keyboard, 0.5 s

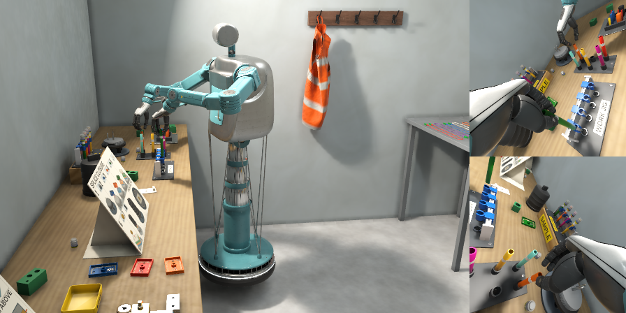R -517 614 2423, 0 100 0, -61 0 -79, 22, tips 15 28 124, 21 65 125, 4 65 125. L -356 557 2095, 0 100 1, 92 0 -38, 6, tips 15 -35 125, 21 -56 126, 4 -57 126. Base. Camera 1639, 0 31 95, 100 0 0

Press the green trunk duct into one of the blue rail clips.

L> f6 x6
